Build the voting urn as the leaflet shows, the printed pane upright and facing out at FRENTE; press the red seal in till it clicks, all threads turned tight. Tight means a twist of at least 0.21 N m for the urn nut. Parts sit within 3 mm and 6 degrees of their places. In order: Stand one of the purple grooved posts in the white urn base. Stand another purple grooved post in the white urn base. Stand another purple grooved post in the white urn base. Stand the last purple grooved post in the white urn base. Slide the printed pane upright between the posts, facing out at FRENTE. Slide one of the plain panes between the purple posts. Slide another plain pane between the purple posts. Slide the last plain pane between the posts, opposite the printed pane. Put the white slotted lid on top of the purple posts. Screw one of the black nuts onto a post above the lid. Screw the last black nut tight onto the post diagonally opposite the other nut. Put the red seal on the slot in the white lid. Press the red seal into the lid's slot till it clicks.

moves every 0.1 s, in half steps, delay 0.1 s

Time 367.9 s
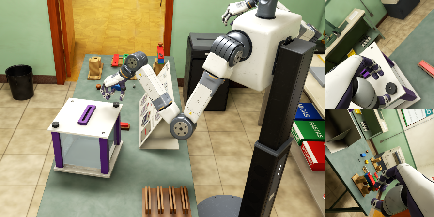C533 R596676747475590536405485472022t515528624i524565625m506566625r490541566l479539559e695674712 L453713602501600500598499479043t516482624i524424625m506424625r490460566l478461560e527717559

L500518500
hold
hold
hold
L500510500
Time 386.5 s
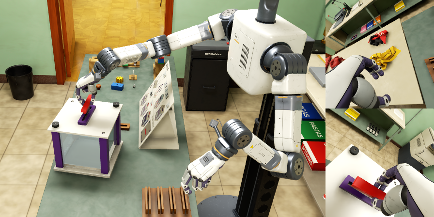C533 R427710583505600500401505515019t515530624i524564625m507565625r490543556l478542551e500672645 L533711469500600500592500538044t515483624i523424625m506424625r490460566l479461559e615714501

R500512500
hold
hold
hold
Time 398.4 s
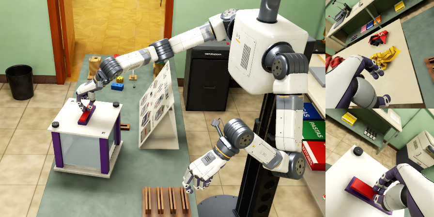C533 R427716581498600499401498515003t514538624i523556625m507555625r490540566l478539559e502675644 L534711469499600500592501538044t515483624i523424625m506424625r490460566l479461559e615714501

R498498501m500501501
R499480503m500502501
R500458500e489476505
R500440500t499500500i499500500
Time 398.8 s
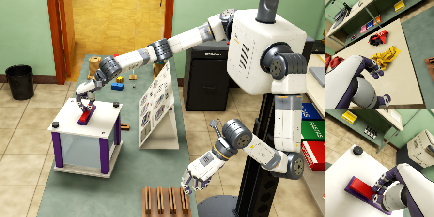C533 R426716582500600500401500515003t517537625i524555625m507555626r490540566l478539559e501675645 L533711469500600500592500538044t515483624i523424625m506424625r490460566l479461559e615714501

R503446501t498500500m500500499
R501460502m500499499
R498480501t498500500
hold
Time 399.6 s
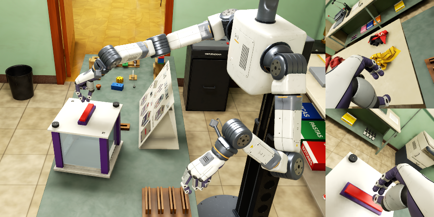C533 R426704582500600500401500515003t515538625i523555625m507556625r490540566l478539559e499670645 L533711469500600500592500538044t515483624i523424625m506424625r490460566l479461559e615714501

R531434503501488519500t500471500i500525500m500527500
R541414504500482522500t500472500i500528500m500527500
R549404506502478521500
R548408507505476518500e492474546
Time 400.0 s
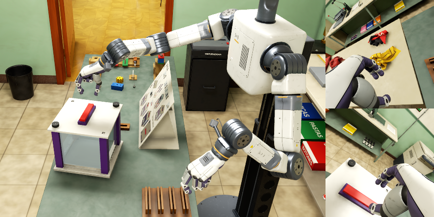C533 R431693582489599499401489508053t515513625i524580626m507581625r490540566l478539559e499670652 L533711469500600500592500538044t515483624i523424625m506424625r490460566l479461559e615714501

R537424504504480514500
R526448502503484508500
R513474501
hold
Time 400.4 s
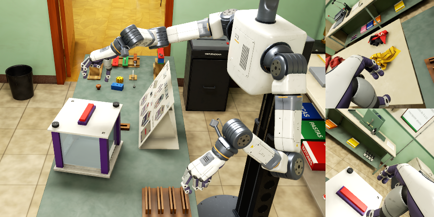C533 R438678583479598499402479494070t515504625i524589625m507589625r490540566l478539559e498665659 L533711469500600500592500538044t515483624i523424625m506424625r490460566l479461559e615714501

hold
hold
hold
hold
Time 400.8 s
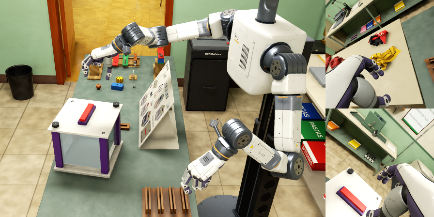C533 R439677583479598499403479493070t515504625i524589625m507589625r490540566l478539559e498665660 L533711469500600500592500538044t515483624i523424625m506424625r490460566l479461559e615714501

hold
hold
hold
hold
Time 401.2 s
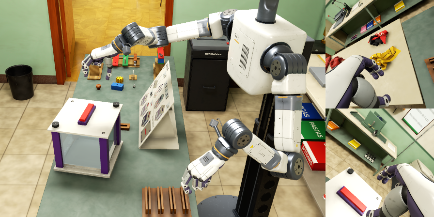C533 R439677583479598499403479493070t515504625i524589625m507589625r490540566l478539559e498665660 L533711469500600500592500538044t515483624i523424625m506424625r490460566l479461559e615714501

hold
hold
hold
hold
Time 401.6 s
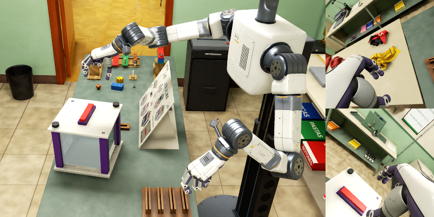C533 R439677583479598499403479493070t515504625i524589625m507589625r490540566l478539559e498665660 L533711469500600500592500538044t515483624i523424625m506424625r490460566l479461559e615714501

done
